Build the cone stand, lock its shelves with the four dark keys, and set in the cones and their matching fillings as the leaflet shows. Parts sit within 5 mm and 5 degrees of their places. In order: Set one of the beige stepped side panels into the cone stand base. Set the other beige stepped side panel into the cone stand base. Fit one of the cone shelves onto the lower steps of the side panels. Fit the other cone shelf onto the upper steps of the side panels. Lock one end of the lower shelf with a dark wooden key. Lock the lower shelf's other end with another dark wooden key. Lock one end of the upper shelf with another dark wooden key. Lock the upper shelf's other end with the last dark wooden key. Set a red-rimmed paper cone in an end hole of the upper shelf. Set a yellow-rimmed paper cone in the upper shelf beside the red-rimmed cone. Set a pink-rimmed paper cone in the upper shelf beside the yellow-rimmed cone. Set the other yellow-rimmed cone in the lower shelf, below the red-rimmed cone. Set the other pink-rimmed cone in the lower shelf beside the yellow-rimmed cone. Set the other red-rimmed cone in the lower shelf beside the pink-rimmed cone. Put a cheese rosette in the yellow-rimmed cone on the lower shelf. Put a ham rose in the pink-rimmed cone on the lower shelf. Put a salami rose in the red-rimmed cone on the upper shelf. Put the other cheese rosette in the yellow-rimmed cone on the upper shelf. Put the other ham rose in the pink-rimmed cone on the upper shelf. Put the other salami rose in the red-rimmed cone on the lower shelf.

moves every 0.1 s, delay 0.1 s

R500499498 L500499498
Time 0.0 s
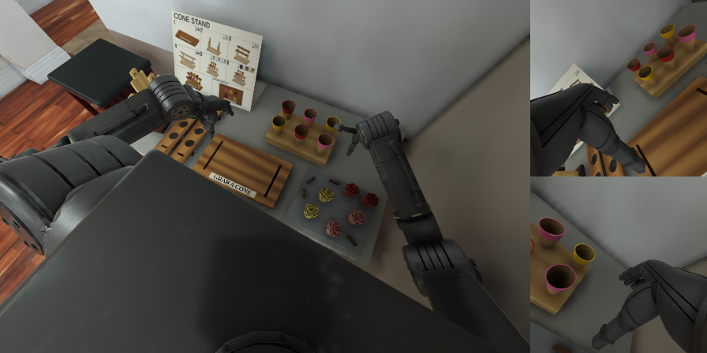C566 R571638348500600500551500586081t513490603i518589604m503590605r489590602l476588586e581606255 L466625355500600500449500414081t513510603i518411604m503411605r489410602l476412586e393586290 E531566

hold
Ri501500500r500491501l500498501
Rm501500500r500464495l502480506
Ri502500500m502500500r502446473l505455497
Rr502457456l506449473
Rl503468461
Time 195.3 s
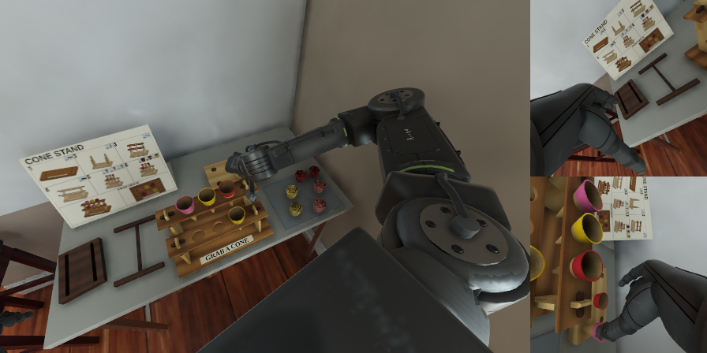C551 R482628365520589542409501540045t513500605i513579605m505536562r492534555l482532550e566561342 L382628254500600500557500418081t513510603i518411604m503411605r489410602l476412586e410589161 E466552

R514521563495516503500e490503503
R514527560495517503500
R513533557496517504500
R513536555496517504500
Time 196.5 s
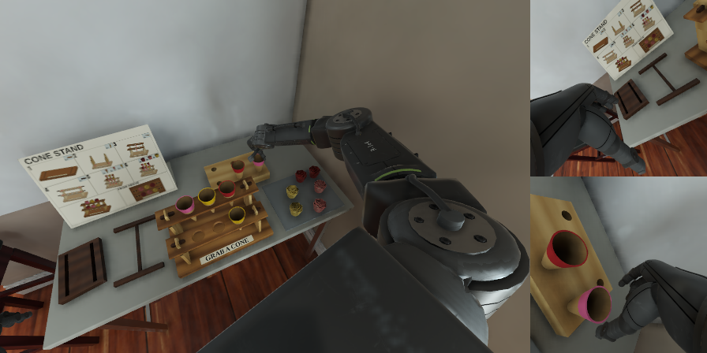C551 R492655410523595519436501577045t513500605i513579605m505536562r492534555l482532550e547574343 L382628254500600500557500418081t513510603i518411604m503411605r489410602l476412586e410589160 E466552

hold
hold
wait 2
R500500498
hold
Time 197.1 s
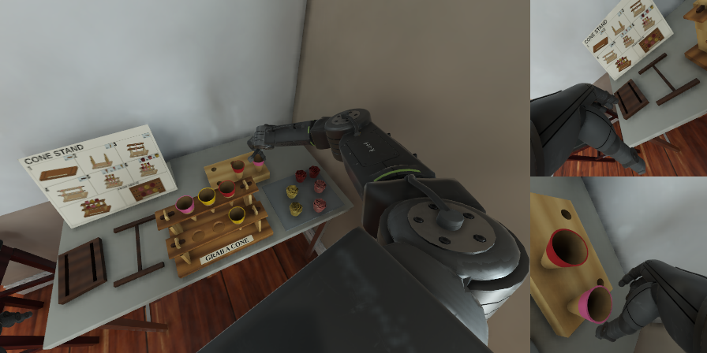C551 R492655410524595519436501577045t513500605i513579605m505536562r492534555l482532550e547574343 L382628254500600500557500418081t513510603i518411604m503411605r489410602l476412586e410589160 E466552

hold
hold
R501510499
R501520499t500502500i500498500e487510497
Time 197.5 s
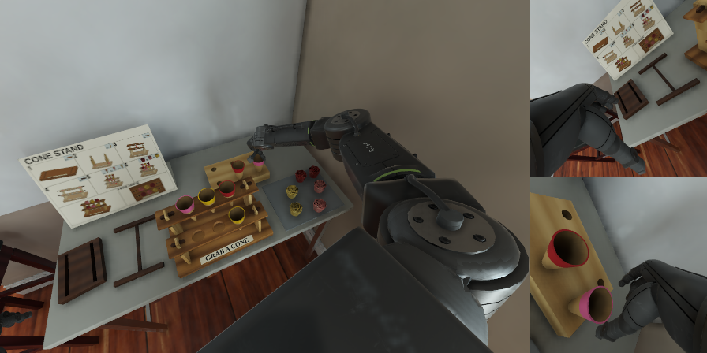C551 R492656410524595519436501576045t513500605i513579605m505536562r492534555l482532550e547575343 L382628254500600500557500418081t513510603i518411604m503411605r489410602l476412586e410589160 E466552

R501524499t500504500i500496500
R500520499i500496500
R501512499t500504500i500496500
Rt500503500i500496500
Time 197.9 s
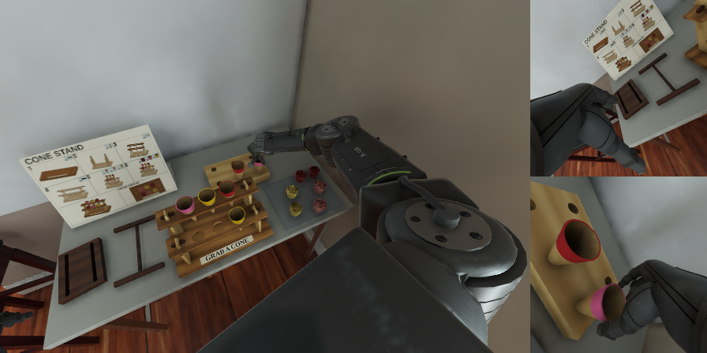C551 R492664410524595519436501577038t513504605i513574605m505536562r492534555l482532550e543579342 L382628254500600500557500418081t513510603i518411604m503411605r489410602l476412586e410589160 E466552

R501501499t500503500i500496500
Rt500503500i500496500
Rt500503500i500496500
Rt500503500i500495500
Rt500503500i500495500
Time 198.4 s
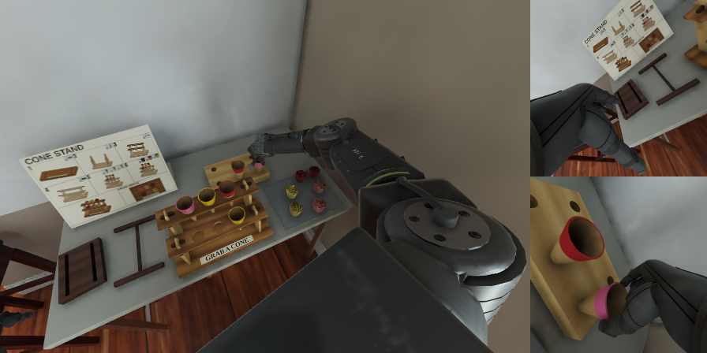C551 R492664410524595519436501576032t513508605i513568605m505536562r492534555l482532550e542579342 L382628254500600500557500418081t513510603i518411604m503411605r489410602l476412586e410589160 E466552

R501498499t500501500i500499500
R501493499t500504500i500496500m500500499r500500499l500501499
R501485499m500500498r500500498l500501498
R501470499t500505500m500500497
R501459499i500495500r500500498l501500498
